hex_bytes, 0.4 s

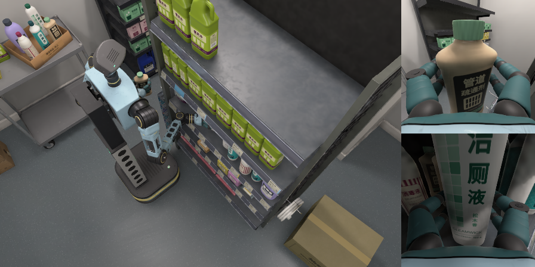R 46 1558 946, 100 0 -1, -1 0 -100, 65, tips 18 -39 131, 19 41 131, -19 42 131, -19 -40 131. L -428 1519 1221, 11 0 99, 99 0 -11, 79, tips 19 48 131, 19 -47 131, -19 -47 131, -19 47 131. Base. Camera 1655, -3 88 48, 100 3 0

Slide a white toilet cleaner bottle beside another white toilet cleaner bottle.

8278028028008008008E48008008008008008008008008008008008008008057FE8008008006D7800800800800800800800800800800800800800800800
